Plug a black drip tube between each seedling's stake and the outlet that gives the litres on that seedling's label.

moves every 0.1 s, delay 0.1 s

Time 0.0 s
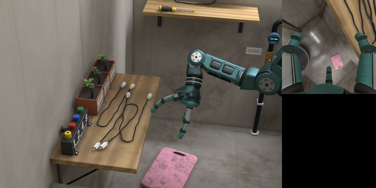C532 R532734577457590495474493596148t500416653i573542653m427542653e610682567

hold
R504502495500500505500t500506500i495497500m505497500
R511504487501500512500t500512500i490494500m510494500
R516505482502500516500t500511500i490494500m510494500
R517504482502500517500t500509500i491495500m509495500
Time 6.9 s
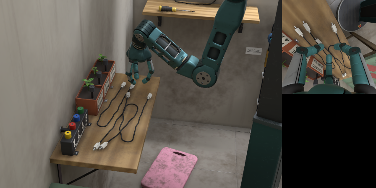C532 R498715620499600497527497404032t500476653i521512653m479512653e559687585

R506503502
R513508504
R518516506500501500500
R519521507
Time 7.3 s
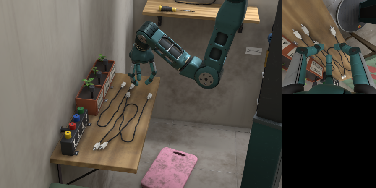C532 R503719622499600497526497404032t500476653i521512653m479512653e564688584

R516520505
R510515503
R505508502
hold
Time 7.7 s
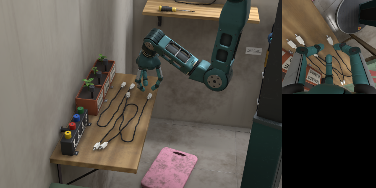C532 R508725624499600497526497403032t500476653i521512653m479512653e570689582

hold
hold
hold
R501506500
R501513501
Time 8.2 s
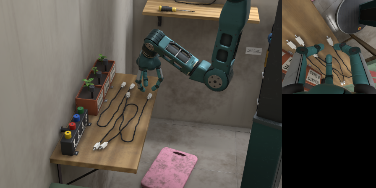C532 R508725624499600497526497403032t500476653i521512653m479512653e570689582

R502517501
R501518501
R501516500
R500513499
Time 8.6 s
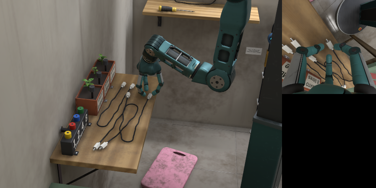C532 R509733624499600497526497403032t500476653i521512653m479512653e572689581

R500509500
R500506500
R500503500
hold
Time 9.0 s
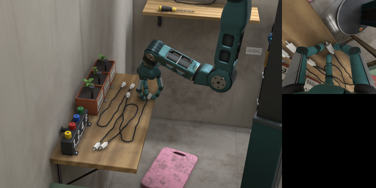C532 R509736624499600497526497403031t500476652i521512653m479512653e573689581

hold
Rt500504500i496497500m505497500
hold
Rt500505500
Rt500504500i495497500m505497500
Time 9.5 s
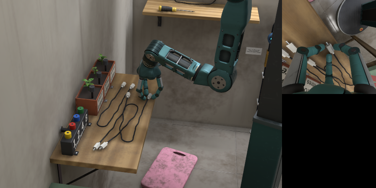C532 R509736624499600497526498403024t500479652i518511653m483510653e573689581

Rt500505500m505497500
Rt500499500i500500499m505497500
Rt500501499i498499499m502499499
Rt500515493i480489489m519489488
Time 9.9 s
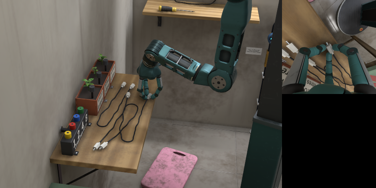C532 R509736624499600497526498403020t500481652i517510653m486508653e573689581

Rt500529483i464479473m533481472
Rt500535475i456475457m541477457
Rt500526481i459476462m537479463
Rt500520486i459477465m533481468
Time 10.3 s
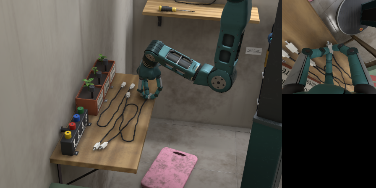C532 R509736624499600497526497403006t500494646i517510652m493504649e573689581

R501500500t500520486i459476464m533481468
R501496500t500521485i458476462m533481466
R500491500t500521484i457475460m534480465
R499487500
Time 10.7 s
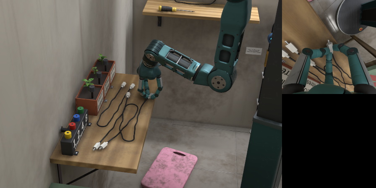C532 R509735624499600497526497403005t500494646i517510652m493504649e573689581

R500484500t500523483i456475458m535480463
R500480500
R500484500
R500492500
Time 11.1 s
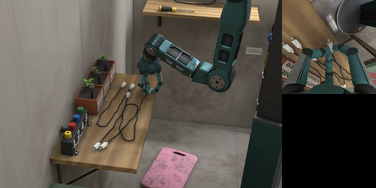C532 R509727624499600497526497403004t500494646i516510652m494503649e571689582

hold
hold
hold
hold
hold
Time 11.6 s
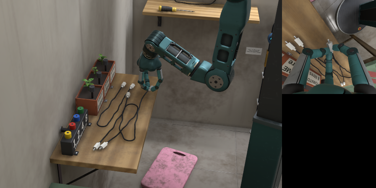C532 R509726624499600497526497403004t500494647i516510652m494503649e571689582

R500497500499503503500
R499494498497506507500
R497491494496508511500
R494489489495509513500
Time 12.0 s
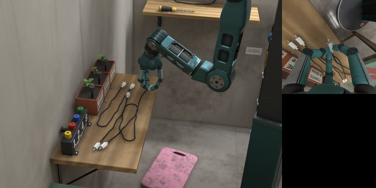C532 R508724623489599494519496402004t500494647i516510652m494503649e573689581

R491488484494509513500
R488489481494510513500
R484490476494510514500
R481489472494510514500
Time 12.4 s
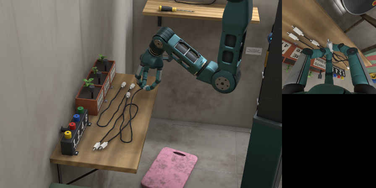C532 R502719614468594488506490401004t500494647i516510652m494503649e577689579

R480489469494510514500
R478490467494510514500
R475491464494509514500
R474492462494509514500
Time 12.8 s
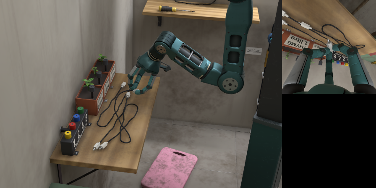C532 R492714599447584487494481402004t500494647i516510652m494503649e581689579

R472492461494510514500
R471492460494510514500
R470493460494510515500
R470494460494510514500
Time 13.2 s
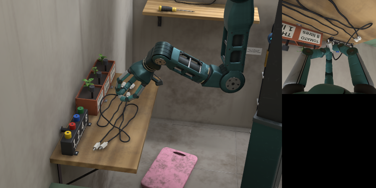C532 R479711582429570490485471406004t500494647i516510652m494503649e578689580

R470494459494509514500
R470495460494509514500
R470496461493510514500
R471496462493510514500
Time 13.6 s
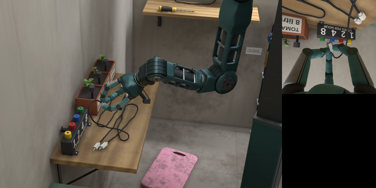C532 R466708564415553496479459412004t500494647i516510652m494503649e569689577

R472497465494510514500
R472498467494510514500
R474499470494509514500
R476500473494509514500
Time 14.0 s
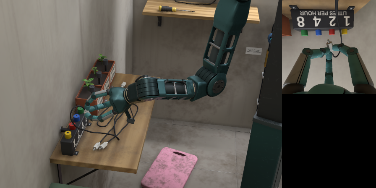C532 R453707550406534506476446419004t500494647i516510652m494503649e558686568

R477502477494510514500
R479503481494510514500
R482504485494510514500
R485504490494509513500
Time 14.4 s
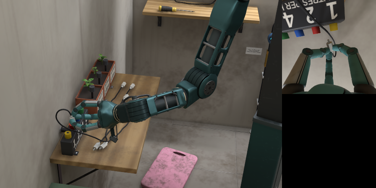C532 R444707541403514518477434428004t500494647i516510652m494503649e548682559

R490504495495507510500
R495503498497504507500
R498501500
hold
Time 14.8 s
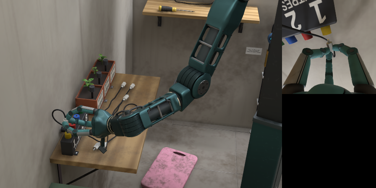C532 R441708540403504525480429433004t500494647i516510652m494503649e544679554

hold
hold
hold
R501502500500501500500
R502504499
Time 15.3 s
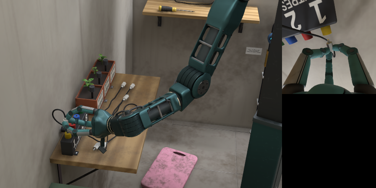C532 R441708540403504525480429433004t500494647i516510652m494503649e544679554

R502505499
R501505500
R500505500
R500504500
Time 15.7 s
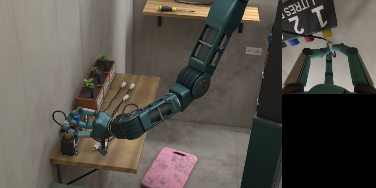C532 R442710540403504525480429433004t500494647i516510652m494503649e543678554

R500504500
R500505500
R500506500
R501508500
